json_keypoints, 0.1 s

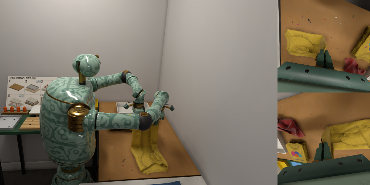R 546 27 199, -2 26 -97, 9 -96 -26, 4. L 418 25 199, -2 2 -100, -5 100 2, 4. Base. Camera 147 -1225 878, 20 92 -34, 98 -19 7
{"right": {"points": [548.2, -3.8, 315.0, 544.9, 38.3, 202.1, 547.0, 15.4, 196.0]}, "left": {"points": [419.5, 22.4, 318.9, 416.9, 36.8, 199.2, 418.1, 13.1, 198.7]}, "base": [0.0, 0.0, 0.000]}

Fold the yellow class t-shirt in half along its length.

{"right": {"points": [549.4, 18.7, 314.0, 545.5, 60.1, 201.0, 547.9, 40.9, 195.7]}, "left": {"points": [421.7, 41.4, 318.3, 418.4, 54.9, 198.7, 420.1, 34.7, 198.1]}, "base": [-1.4, -2.7, -0.032]}
